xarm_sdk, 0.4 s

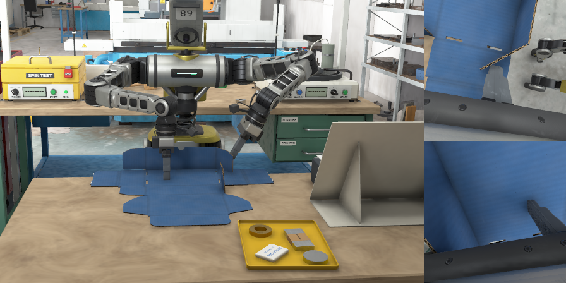R 515 -83 863, 3 0 -100, 100 1 3, 100. L 496 133 913, 0 -50 -87, -100 -1 0, 0. Base. Camera 2269 -108 1433, -96 9 -26, 9 100 2
right.set_servo_cartesian([515.2, -83.4, 863.2, 178.3, -0.1, 90.8])
right.set_gripper_position(774)
left.set_servo_cartesian([496.5, 133.1, 913.0, 179.8, -29.9, -89.1])
left.set_gripper_position(0)
base.move(0.0, 0.0, 0.0)

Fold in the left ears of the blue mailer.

right.set_servo_cartesian([514.3, -84.5, 854.1, 180.2, 0.0, 90.9])
right.set_gripper_position(775)
left.set_servo_cartesian([515.7, 76.6, 912.8, 180.0, -29.9, -89.1])
